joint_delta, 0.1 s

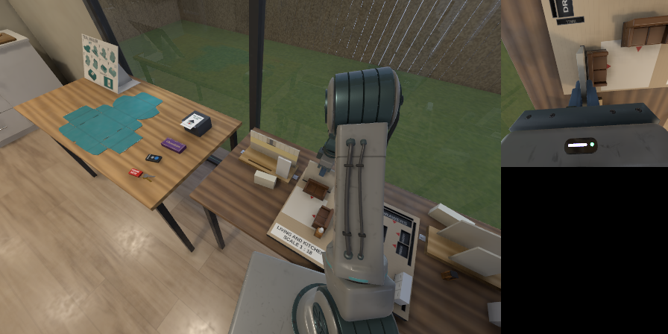R joints -23 40 -25 105 24 40 90, 562 36 121, 0 0 -100, -96 27 0, 7. Torso joints 551. Base. Camera -4 173 777, 60 19 -78, 30 -95 0

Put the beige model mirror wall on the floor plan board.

R505510507501506487495493 B500500500
